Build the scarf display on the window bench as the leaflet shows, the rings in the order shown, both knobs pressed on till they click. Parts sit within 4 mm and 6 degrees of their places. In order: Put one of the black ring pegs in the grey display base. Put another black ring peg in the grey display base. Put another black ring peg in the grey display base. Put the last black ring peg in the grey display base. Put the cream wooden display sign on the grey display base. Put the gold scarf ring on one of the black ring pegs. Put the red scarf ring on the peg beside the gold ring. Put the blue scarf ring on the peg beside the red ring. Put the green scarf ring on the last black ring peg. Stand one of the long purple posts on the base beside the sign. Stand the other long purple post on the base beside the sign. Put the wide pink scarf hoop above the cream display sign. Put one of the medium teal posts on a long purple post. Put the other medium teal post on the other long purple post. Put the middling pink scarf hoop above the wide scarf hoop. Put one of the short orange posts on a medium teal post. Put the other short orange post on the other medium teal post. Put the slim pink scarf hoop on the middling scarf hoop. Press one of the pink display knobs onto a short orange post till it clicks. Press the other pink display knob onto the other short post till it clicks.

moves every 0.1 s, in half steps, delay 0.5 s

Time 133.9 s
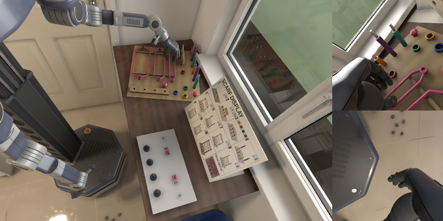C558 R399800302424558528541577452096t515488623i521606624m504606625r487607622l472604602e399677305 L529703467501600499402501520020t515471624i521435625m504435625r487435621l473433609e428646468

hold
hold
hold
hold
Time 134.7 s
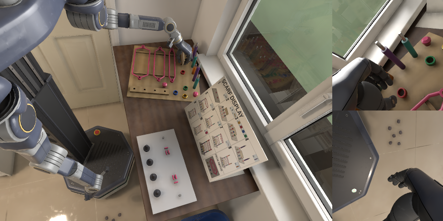C558 R415800300424558529541577452096t515488623i521606624m504606625r487607622l472604602e415677303 L545703465501600499402501520020t515471624i521435625m504435625r487435621l473433609e444646466

L505430541500494500500
L505426555500492500500
L507426566500492500500e512454526
L507432574500492500500e516452525
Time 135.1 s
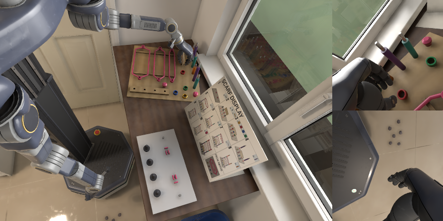C558 R416800300424558529541578452096t515488623i521606624m504606625r487607622l472604602e415677303 L546703465500600499402500520020t515471624i521435625m504435625r487435621l473433609e444646466

L507450581500490500500e520462516
L509476581500490500500e527476507
L507526566502492501500e526500497
L503572542502492499500e520524487
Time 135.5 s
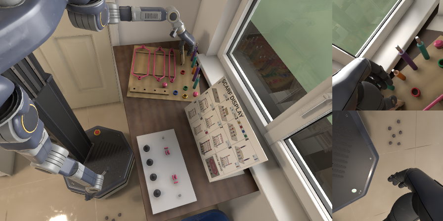C558 R416800300424558529541578452096t515488623i521606624m504606625r487607622l472604602e415677303 L548689473500600500401500515020t515471624i521435625m504435625r487435621l473433609e445640470

L500594523502492499500e515536481
L499594512502492501500e517536478
L497580503500494500500e516532480
L498560499501496498500e511524484
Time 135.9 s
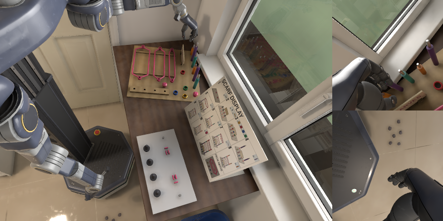C558 R416800300424558528541578452096t515488623i521606624m504606625r487607622l472604602e415677302 L550679491500600499400500508020t515471624i521435625m504435625r487435621l473433609e450632474

L499532498502498499500
hold
hold
hold
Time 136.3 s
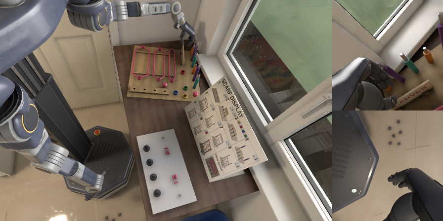C558 R416800300424558529541578452096t515488623i521606624m504606625r487607622l472604602e415677303 L551698498500600500400500503020t515471624i521435625m504435625r487435621l473433609e455638470

hold
hold
hold
L497496497
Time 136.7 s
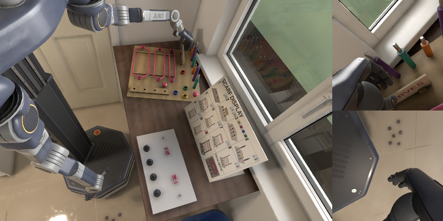C558 R416800300424558529541578452096t515488623i521606624m504606625r487607622l472604602e415677303 L551706498500600500400500501020t515471624i521435625m504435625r487435621l473433609e456641468

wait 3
L500518500
L502538501
L501544498
L498536499500500500500
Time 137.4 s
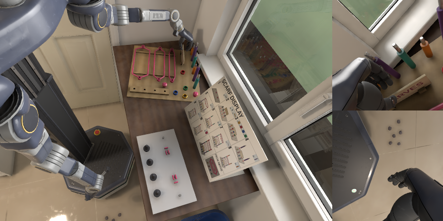C558 R416800300424558529541578452096t515488623i521606624m504606625r487607622l472604602e415677303 L551706498500600500400500501020t515471624i521435625m504435625r487435621l473433609e456641468

L498520499
L498504499
hold
Lt500496500i500504500m500504500r500504500l500504500
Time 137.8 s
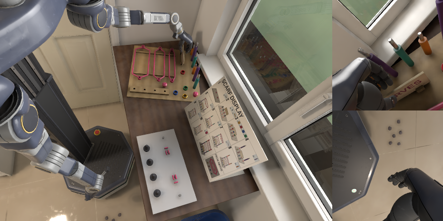C558 R416800300424558529541578452096t515488623i521606624m504606625r487607622l472604602e415677303 L551713498500600500400500501020t515471624i521435625m504435625r487435621l473433609e459644466

Lt500495500i500505500m500505500r500505500
Lt500495500i500505500m500505500r500505500l500504500
Lt500496500i500505500m500505500r500505500l500504500
Lt500496500i500505500m500505500r500505500l500504500
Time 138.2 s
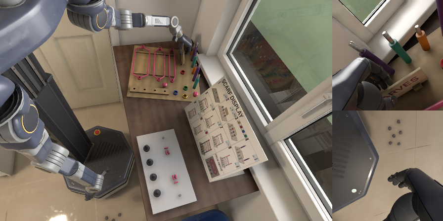C558 R416800300424558529541578452096t515488623i521606624m504606625r487607622l472604602e415677304 L551716498500600500400500501020t515471624i521435625m504435625r487435621l473433609e460645465

Lt500496500i500505500m500505500r500505500l500504500
Lt500496500i500505500m500505500r500505500l500504500
Lt500500499i500504500m500503500r500506500l500505500
Lt500495498i500502499m500501499l500507500
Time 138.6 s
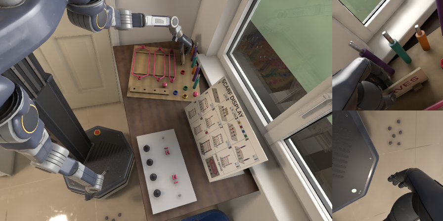C558 R416800300424558529541578452096t515488623i521606624m504606625r487607622l472604602e415677304 L551716498500600500400500501010t515466624i521440625m504441625r487440622l472437609e460645465

Lt501489496i500503498r500502499
L498496499t501486496i500503498m500501499r501502499
L498490499
L498482499500500500500i499504498m500502499r501502499
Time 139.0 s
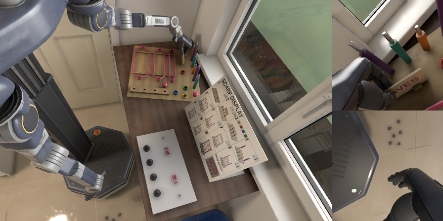C558 R416800300424558529541578452096t515488623i521606624m504606625r487607622l472604602e415677304 L551716498500600500400500501003t515464625i521446626m504446626r487447622l472443609e460645465

L499478498i499505498
L499478498l501501500
L498484499
Lt501489496
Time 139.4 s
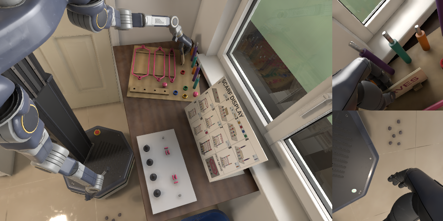C558 R416800300424558529541578452096t515488623i521606624m504606625r487607622l472604602e415677304 L551716498500600500400500501001t515462624i521446625m504446625r487447622l472448609e460644465

hold
hold
L495474480
L492454461501498496500e455496513
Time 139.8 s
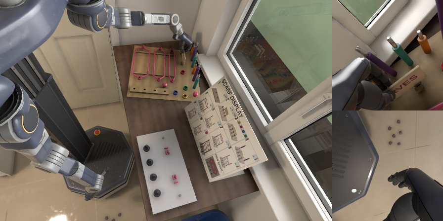C558 R416800300424558529541578452096t515488623i521606624m504606625r487607622l472604602e415677304 L551711498500600500400500501001t515461624i521445625m504446625r488448622l473448609e459643466

L486460432502498494500e442506507
L481476403502498494500e439520494
L482490391500498494500e447528483
L485494390500498494500e454532477
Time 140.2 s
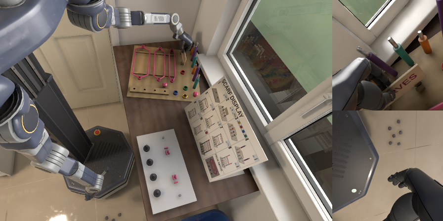C558 R416800300424558529541578452096t515488623i521606624m504606625r487607622l472604602e415677304 L551711498500600500400500501001t516461624i521445625m504446625r488448622l473449609e459643466

L483496389500498494500e460536470
L481496389500498494500e465542461
L480494391500496494500t500491497i500507498e472546453
L482492391502496492500e477538456
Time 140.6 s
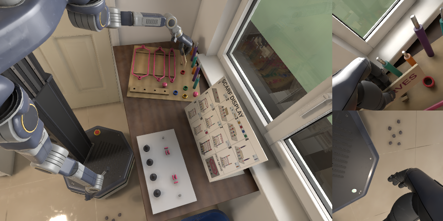C558 R416800300424558529541578452096t515488623i521606624m504606625r487607622l472604602e415677303 L548704481504600501400504499001t516461624i521445625m504446625r488448622l473449609e446645467

L484494392502498492500e485502496
L482496391500498492500e496486515
L482498393500496492500e502500501
L482496393500496492500e509512488
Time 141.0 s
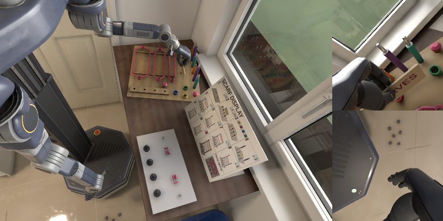C558 R416800300424558529541578452096t515488623i521606624m504606625r487607622l472604602e415677303 L545703457509600502400509497001t516461624i521445625m504446625r488448622l473449609e437653460

L482496391502498492500e520514487
L482496391502496492500e532514488
L482494393500496492500e545512487
L482496393500498492500e556512484
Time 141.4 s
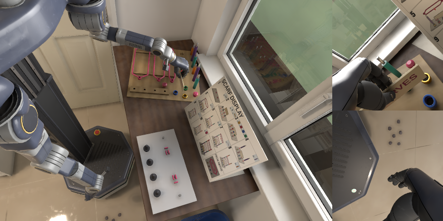C558 R416800300424558529541578452096t515488623i521606624m504606625r487607622l472604602e415677303 L542702432516599503401516495001t516461624i521445626m504446625r488448622l473449609e433657456

L482496393502498492500e555524467
L482496393502496492500e536542437
L482496393502496492500
L482496391500496492500
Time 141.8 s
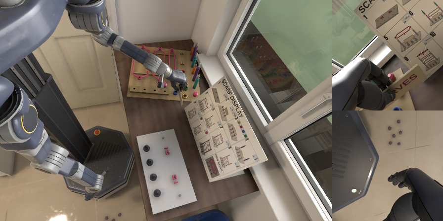C558 R416800300424558529541578452096t515488623i521606624m504606625r487607622l472604602e415677303 L538702408522597505403522492001t516461624i521445626m504446625r488448622l473449609e437660453

L482496391500498492500
L482496393503498490500
L480496393503496490500
L480498393500496492500e415506342
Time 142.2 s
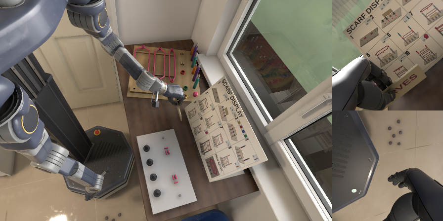C558 R416800300424558529541578452096t515488623i521606624m504606625r487607622l472604602e415677303 L535701384528596507405529490001t516461624i521445626m504446625r488448622l473449609e448666445

L480498393500498492500e435486360
L486494392501498490500e459476379
L484496392500498492500e477470394
L485498396500498492500e492466409
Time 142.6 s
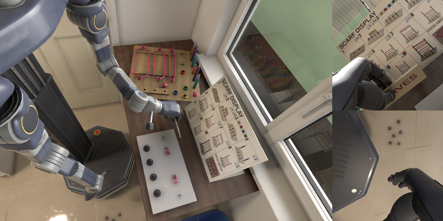C558 R416800300424558529541578452096t515488623i521606624m504606625r487607622l472604602e415677304 L531700360534594509407535488001t516461624i521445626m504446625r488448622l473449609e445676420

Re501500498 L486508401500498492500e495462414
L484520406500498494500e501460421
L489536441499500496500e507474452
L496544478499500496500e504486476
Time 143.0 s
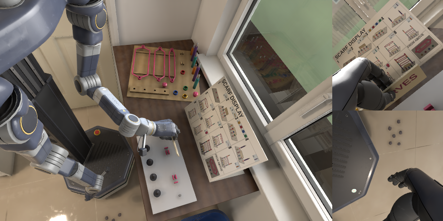C558 R416800300424558529541578452096t515488623i521606624m504606625r487607622l472604602e415677303 L527700336539592510409540486001t516461624i521445626m504446625r488448622l473449609e430674387

L496532499t499491497i499507497e501494490
Re500500506 L497510503e499500498
hold
hold
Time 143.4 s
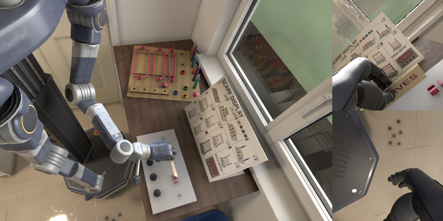C558 R415800300424558529541578452096t515488623i521606624m504606625r487607622l472604602e415677302 L525704313543589512412544485001t516461624i521445626m504446625r488448622l473449609e429664365

hold
hold
hold
hold
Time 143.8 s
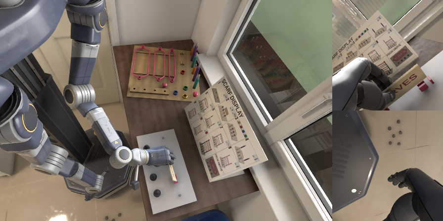C558 R416800300424558529541578452096t515488623i521606624m504606625r487607622l472604602e415677303 L524709313544589511412545485001t515461624i521445625m504446625r488448622l473449609e429663364

L498500506
hold
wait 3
L498502501501502496500
L499506504502502494500
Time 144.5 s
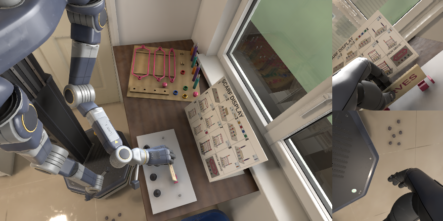C558 R416800300424558529541578452096t515488623i521606624m504606625r487607622l472604602e415677303 L524709313544589511412545485001t515461624i520445625m504446625r488448622l473449609e429664365

L499506504502502494500
L499504502501502496500
L498506501
L498506501501500498500
L496502501
L495498503499500504500
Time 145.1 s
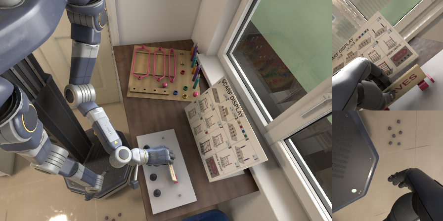C558 R416800300424558529541578452096t515488623i521606624m504606625r487607622l472604602e415677303 L525710313546588512413548486001t515461624i520445625m504446625r488448622l473449609e429664366

L501496504496500515500
L509494505493500525500
L513494506493500527500
L513494506491500526500
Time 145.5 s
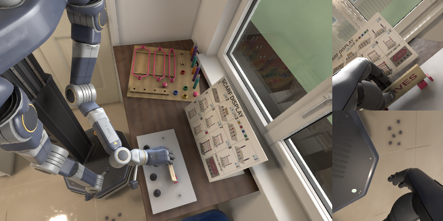C558 R416800300424558529541578452096t515488623i521606624m504606625r487607622l472604602e415677303 L524711313548587512414549487001t515461624i520445625m504446625r488448622l473449609e430665366

L513496506491500526500
L513498506493500525500
L513500506494500523500
L511502505495500519500
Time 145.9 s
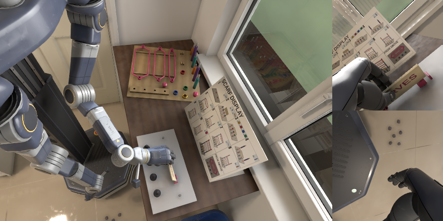C558 R416800300424558529541578452096t515488623i521606624m504606625r487607622l472604602e415677303 L525711314536593509408537486001t515461624i520445625m504446625r488448622l473449609e429662362

L509504505496500513500
L505508505495500509500
L501508502
L499506502
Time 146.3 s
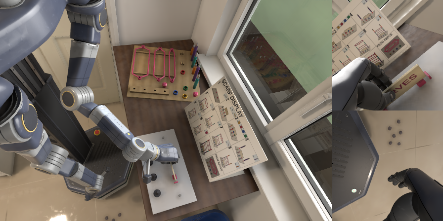C558 R416800300424558529541578452096t515488623i521606624m504606625r487607622l472604602e415677303 L527711314519598504403519484001t515461624i520445625m504446625r488448622l473449609e430658357

L499502502500500500500
hold
hold
Lt499494498i500504498m500501499
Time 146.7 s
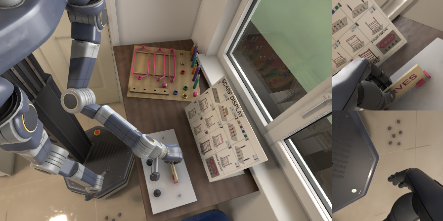C558 R416800300424558529541578452096t515488623i521606624m504606625r487607622l472604602e415677303 L529713315507600500402507484001t515461624i520445625m504446625r488448622l473449609e433655353

Lt500499500i500501500m500501500r500501500
Lt500501500i500499500m500499500r500499500l500499500
Lt500502500i500498500m500497500r500497500l500497500
Lt500503500i500496500m500496500r500496500l500496500
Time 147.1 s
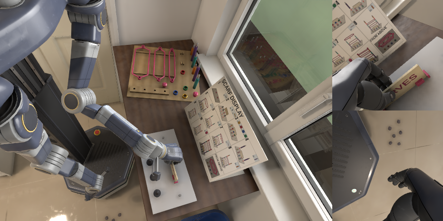C558 R416800300424558529541578452096t515488623i521606624m504606625r487607622l472604602e415677303 L529713315507600500402506484001t515462624i521445625m504446625r488448622l473449609e434655353

Lt500505500i500495500m500494500r500493500l500494500
Lt500503500r500493500l500492500
Lt500502500l499492500
L499492504
L499466504
L494444513500506500500t500506500i500495500m500494500r500494500l500494500
L482444543502518501500t500512500i500488500m500488500r500488500l500489500e464510519
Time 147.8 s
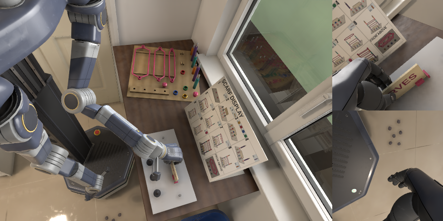C558 R416800300424558529541578452096t515488623i521606624m504606625r487607622l472604602e415677303 L529713315507600500402506484009t515465624i521441625m504442625r488443622l473444609e434655353

L471456575501528502500t500511500r500490500l500489500e453530543
Re499500502 L465476596499532502500r500494500e455542566
L468494603499536502500r500498500e466552586
L476500603502538501500e485554600
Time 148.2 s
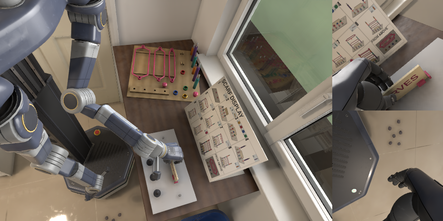C558 R416800300424558529541578452096t515488623i521606624m504606625r487607622l472604602e415677303 L529710315507600500402507484013t515467624i521439625m504439625r488438622l472437609e433655353

L485502602502538501500e502552606
L495502600501538502500
L506504597503538503500
L517506596501536502500
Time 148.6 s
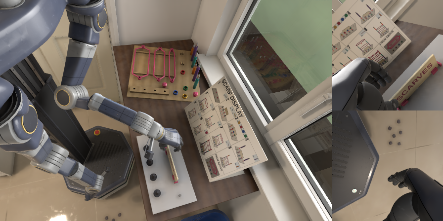C558 R416800300424558529541578452096t515488623i521606624m504606625r487607622l472604602e415677303 L524701329505600499400505502036t515479624i521427625m504427625r488427622l472425609e423660362

L524506594501536502500
L529504589501538502500
L534506586501538502500
L539508585501538502500
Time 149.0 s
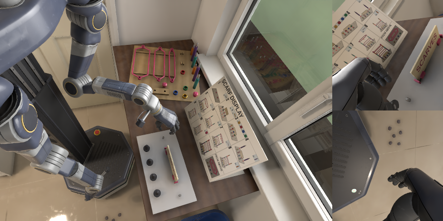C558 R416800300424558529541578452096t515488623i521606624m504606625r487607622l472604602e415677303 L521701354505600499406505535038t515479624i521427625m504427625r488426622l472424609e424673389

L543508586499538502500
L545506587499536502500e572482609
L546506587499536502500
L550508590500538500500
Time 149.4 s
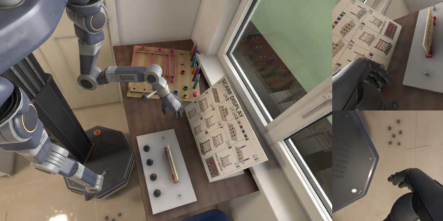C558 R416800300424558529541578452096t515488623i521606624m504606625r487607622l472604602e415677303 L526702372503600499418503557038t515479624i521427625m504427625r488426622l472424609e432676399

L552510589500536500500
L551518587502534501500
L543530576502530501500
L527542547500520500500
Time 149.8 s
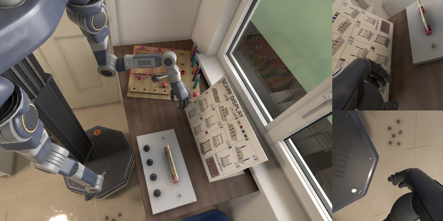C558 R416800300424558529541578452096t515488623i521606624m504606625r487607622l472604602e415677304 L537704394501600500441501581038t515479624i521427625m504427625r488426622l472424609e452673427

L509546521500512500500
L500528506
hold
hold
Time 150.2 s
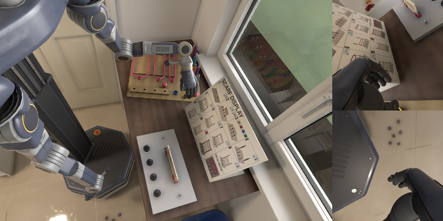C558 R416800300424558529541578452096t515488623i521606624m504606625r487607622l472604602e415677304 L549708414500600500465500594038t515479624i521427625m504427625r488426622l472424609e469663441

hold
hold
hold
L497498495
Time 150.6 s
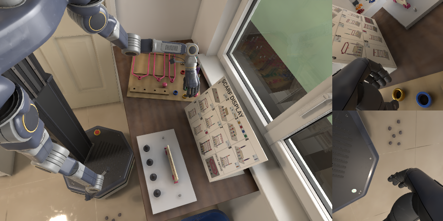C558 R416800300424558529541578452096t515488623i521606624m504606625r487607622l472604602e415677304 L551715418500600500473500596038t515479624i521427625m504427625r488426622l472424609e472661441

hold
hold
L498518499
L496536499
L496540499
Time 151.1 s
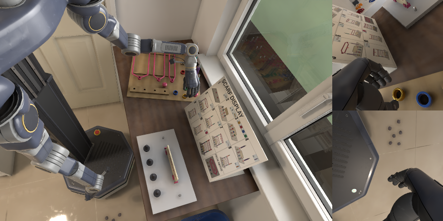C558 R416800300424558529541578452096t515488623i521606624m504606625r487607622l472604602e415677304 L551715418500600500473500596038t515479624i521427625m504427625r488426622l472424609e472661441

L498536499501500498500
L498520499
L498504499
hold
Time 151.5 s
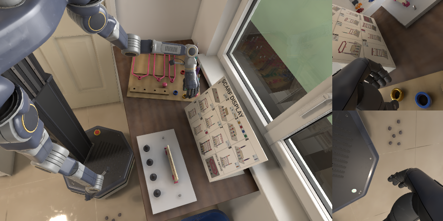C558 R416800300424558529541578452096t515488623i521606624m504606625r487607622l472604602e415677304 L551718418500600500473500596038t515479624i521427625m504427625r488426622l472424609e472661441

Lt500495500i500504500m500504500r500504500l500504500
Li500505500m500505500r500505500l500505500
Lt500495500i500505500m500505500r500505500l500505500
Lt500496500i500505500m500505500r500505500l500505500
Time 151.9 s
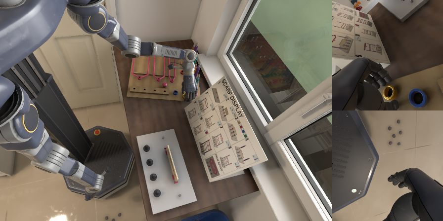C558 R416800300424558529541578452096t515488623i521606624m504606625r487607622l472604602e415677304 L551725418500600500473500596038t515479624i521427625m504427625r488426622l472424609e472662439

Lt500496500i500505500m500505500r500505500l500505500
Lt500496500i500505500m500505500r500505500l500505500
Lt500499500i500501500m500501500r500506500l500506500
Lt500494498i500502499
Lt501490497i500504498m500501499
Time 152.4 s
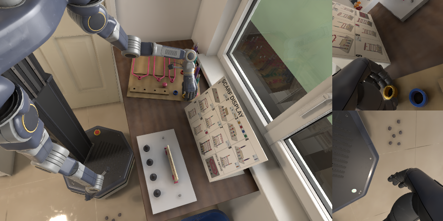C558 R416800300424558529541578452096t515488623i521606624m504606625r487607622l472604602e415677304 L551725418500600500473500596026t515474624i521433625m504433625r488433622l472430609e472662439

Lt501488496i500506498m500503498
L498498499t500490497
L498492499t500494499i500505499
L498486499
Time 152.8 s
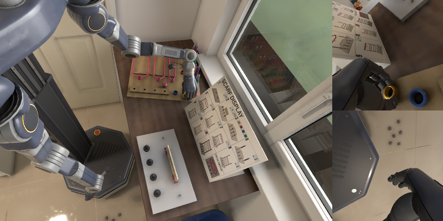C558 R416800300424558529541578452096t515488623i521606624m504606625r487607622l472604602e415677304 L551725418500600500473500596024t515473625i521435626m504434626r488439622l472437609e472662439

L498482499e499494510
L498482499
hold
hold
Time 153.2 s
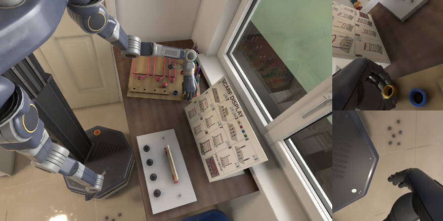C558 R416800300424558529541578452096t515488623i521606624m504606625r487607622l472604602e415677304 L551725418500600500473500596022t515471624i521435625m504434625r488440622l472438609e472662439

hold
L490474485500502500500
L479450469500504500500
L463452444502506501500
